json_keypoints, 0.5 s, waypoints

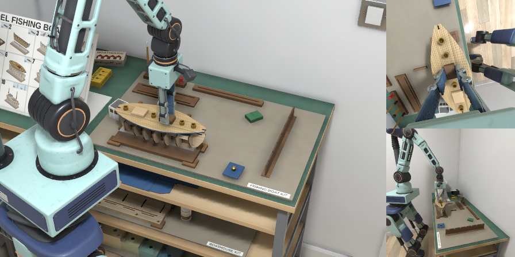R 382 -10 939, 1 0 -100, -95 -30 -1, 27. Camera -630 -931 2017, 60 49 -64, 64 -77 0
{"arm": {"points": [380.9, -10.5, 1059.1, 403.9, -3.1, 939.3, 359.2, -17.2, 939.0]}}

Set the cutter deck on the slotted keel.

{"arm": {"points": [381.3, -10.6, 1040.8, 391.7, -7.3, 920.9, 372.6, -13.2, 920.7]}}
